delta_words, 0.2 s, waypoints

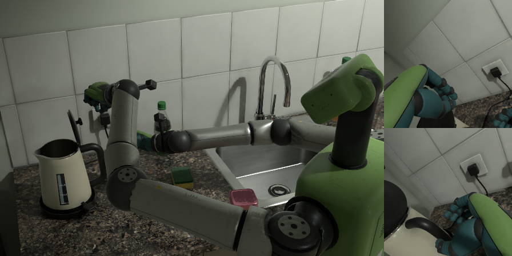R -254 815 1301, -89 33 -31, -33 -1 94, 43, tips 15 18 124, 21 76 125, 4 77 125, -12 78 122, -28 80 109. L -281 662 1290, -30 88 36, 55 47 -69, 0, tips 15 -40 125, 24 -51 125, 7 -51 126, -10 -40 66, -21 -39 60. Camera 989, 0 49 87, 100 0 0

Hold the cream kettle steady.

R left 25 down 9 near 9 tipaway 0 open 2t500498500i500501499m500499500l500500500 L right 0t502485494i498508497m499508496r500500497l500500497
